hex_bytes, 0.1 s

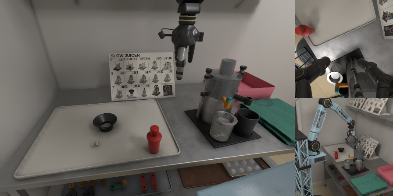R 145 215 597, 1 100 0, 28 0 96, 65, tips 0 -45 176, 30 124 157, 0 43 178, -30 124 157. Camera 500, 1 51 86, 100 -1 0

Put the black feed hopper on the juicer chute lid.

9077868627FF8047F56E48007D5800800800800800830800800800800
